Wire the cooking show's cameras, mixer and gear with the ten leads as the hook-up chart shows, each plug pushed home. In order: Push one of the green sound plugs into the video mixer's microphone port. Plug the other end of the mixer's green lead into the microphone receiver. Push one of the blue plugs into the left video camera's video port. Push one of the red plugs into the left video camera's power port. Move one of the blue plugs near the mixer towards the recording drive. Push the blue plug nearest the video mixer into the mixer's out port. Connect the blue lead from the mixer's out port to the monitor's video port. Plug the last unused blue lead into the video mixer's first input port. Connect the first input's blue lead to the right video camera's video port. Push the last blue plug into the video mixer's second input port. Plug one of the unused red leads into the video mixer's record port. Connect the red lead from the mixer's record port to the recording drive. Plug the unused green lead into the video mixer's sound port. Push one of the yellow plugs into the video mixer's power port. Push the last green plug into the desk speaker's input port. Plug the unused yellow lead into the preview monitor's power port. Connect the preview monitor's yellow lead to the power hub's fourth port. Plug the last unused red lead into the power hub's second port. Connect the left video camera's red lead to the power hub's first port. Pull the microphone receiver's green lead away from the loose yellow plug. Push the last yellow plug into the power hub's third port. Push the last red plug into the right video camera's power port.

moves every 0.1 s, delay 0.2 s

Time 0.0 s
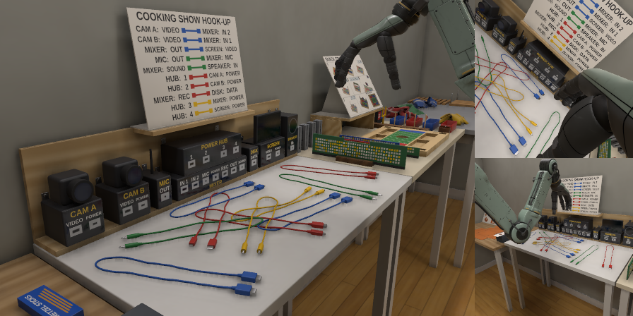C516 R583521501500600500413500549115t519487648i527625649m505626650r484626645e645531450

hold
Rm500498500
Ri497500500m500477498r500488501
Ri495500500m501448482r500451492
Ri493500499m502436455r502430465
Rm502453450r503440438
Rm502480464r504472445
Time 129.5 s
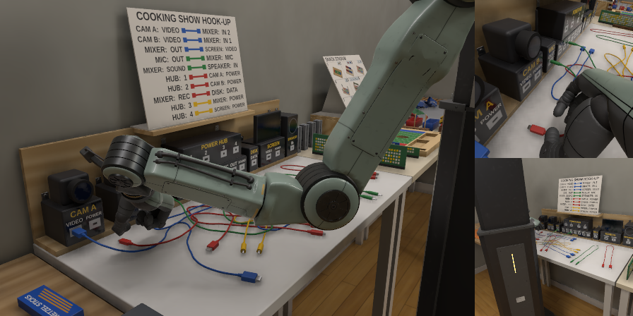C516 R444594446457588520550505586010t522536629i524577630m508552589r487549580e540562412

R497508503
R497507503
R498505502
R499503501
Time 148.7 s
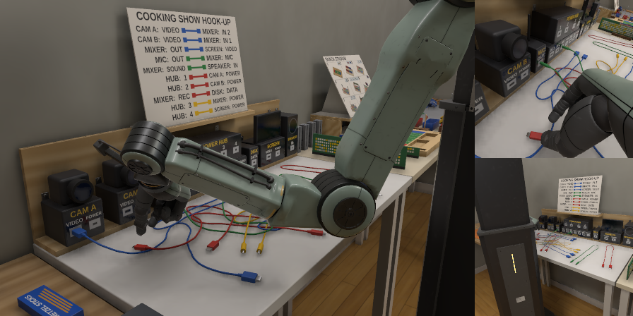C516 R454589441462591516545503589008t519537649i521574650m508553590r487548580e547565412

R499506500
R499506501
R499507501
R499507501
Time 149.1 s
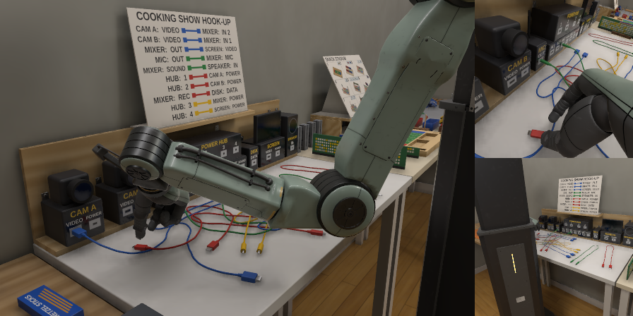C516 R454591441463591516545503589008t519537649i521574650m508553590r487548580e546565412

R498508501
R497510502
R496511502
R496509501
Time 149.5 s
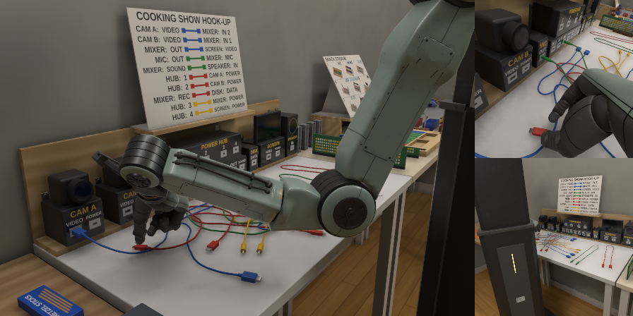C516 R453595442463591516545503589008t519537649i521574650m508553590r487548580e547565412

R497506501
hold
R500501500
hold
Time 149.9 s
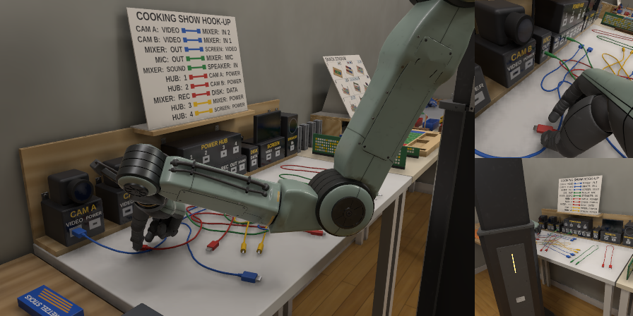C516 R451599443463591516545503589008t519537649i521574650m508553590r487548580e546565412

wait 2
R500501500
R500503500500499500500
R500505500501498500500
R499504500
R499502500500499500500
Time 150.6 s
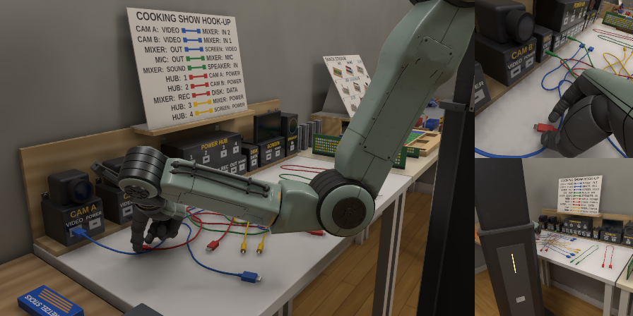C516 R451600442462591516545503590008t519537649i521574650m508553590r487548580e546565412

hold
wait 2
Rt500503500i500500501
Rt500507500i500496501
Ri501495500
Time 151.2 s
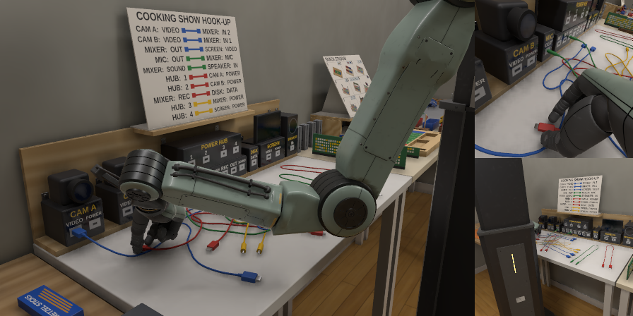C516 R451601443462591516543502590008t519537649i521574650m508553590r487548580e547565412

Rt500506500i501493500
Rt500501499
Rt502516494i503482494m500499498r500500498
Rt503532487i506468485m500499496r500500496
